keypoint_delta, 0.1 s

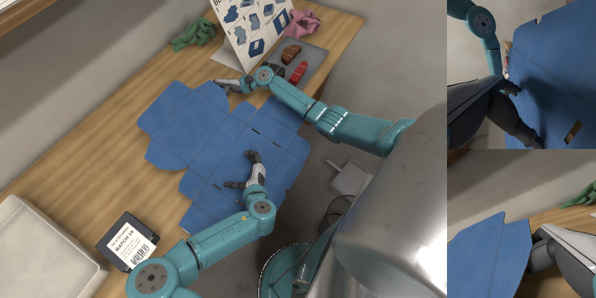R -115 734 612, -68 42 -60, -67 -1 75, 0, tips 13 39 123, 21 48 125, 4 49 125. L -12 748 349, -63 57 53, -60 6 -80, 96, tips 14 12 123, 21 -106 124, 4 -106 125. Base. Camera 1628, -7 87 49, 100 8 0

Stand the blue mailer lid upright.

R500498499503500498497500504t501503499i500501500m500500500 L500516500501501499501501499t501500500i501500500m500501500 B500500500
